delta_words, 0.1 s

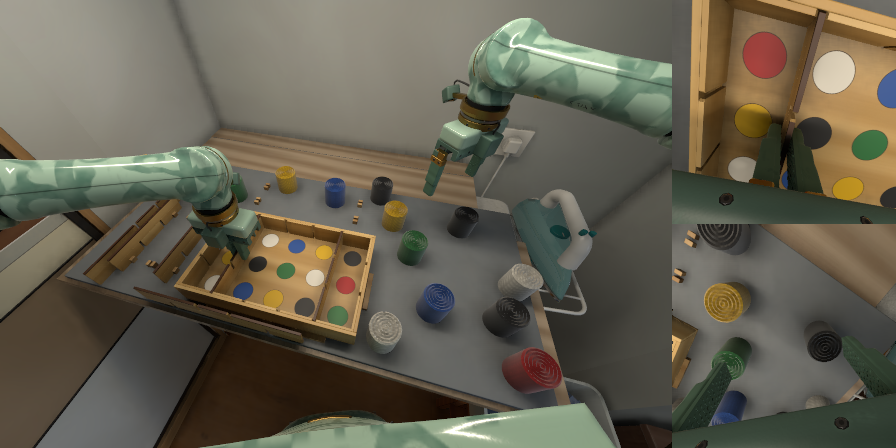R 233 324 395, -1 100 -1, 86 1 50, 110. L -203 443 297, 0 100 0, 97 0 -25, 8. Base. Camera 491, 0 76 65, 100 0 0

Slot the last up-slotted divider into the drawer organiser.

R right 0 L left 1 down 1 tipaway 0 open 10
